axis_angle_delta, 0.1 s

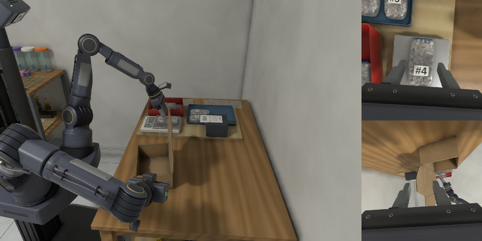R 582 -175 171, 2 87 -49, -100 4 2, 45. L 439 431 88, 41 6 -91, 14 -99 0, 65. Base. Camera 791 -771 741, -19 85 -48, 98 22 0

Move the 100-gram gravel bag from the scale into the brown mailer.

right position: 0.0 0.0 0.0
left position: 0.0 0.0 -2.3; rotation: 0.15 -0.98 -0.13 0.1
base: 0.0 0.0 0.0
